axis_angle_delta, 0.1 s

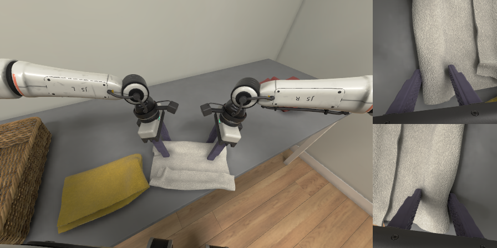R 444 -55 799, -2 21 -98, 100 7 0, 55. L 439 113 799, 1 -21 -98, -100 -7 0, 55. Base. Head 6 46. Camera 150 8 1234, 69 7 -72, 10 -100 0

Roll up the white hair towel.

right position: 0.1 0.0 0.0; rotation: -0.16 -0.84 0.53 0.1; gripper: 4.5
left position: 0.1 0.0 0.0; gripper: 4.5
base: 0.0 0.0 0.0
